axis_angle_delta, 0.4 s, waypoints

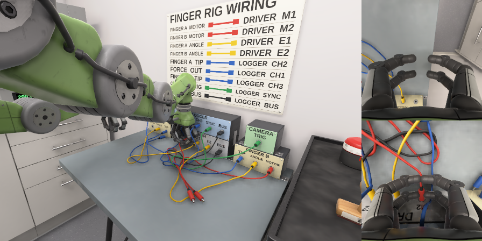R 645 51 23, 1 0 -100, 1 100 0, 0, tips 19 -7 131, 18 5 131, -18 10 130, -18 -12 130. L 475 313 61, 0 0 -100, 0 100 0, 20, tips 18 18 131, 18 -18 130, -18 -19 131, -18 18 130. Base. Camera 86 -402 370, 73 61 -32, 65 -76 1

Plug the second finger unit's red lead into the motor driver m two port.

right position: -0.2 -0.1 0.4; rotation: -0.13 -0.26 0.96 0.2; thumb: -0.1 -0.5 -0.2; index: 0.0 0.4 -0.3; middle: 0.0 0.1 -0.2; ring: 0.0 0.0 -0.2
left position: 0.3 0.0 -0.2; rotation: 0.32 0.95 -0.01 0.2; gripper: 2.0; thumb: 0.0 0.1 0.0; index: 0.0 0.0 0.0; middle: 0.0 0.0 0.0; ring: 0.0 0.0 0.0
base: 0.1 0.0 0.0
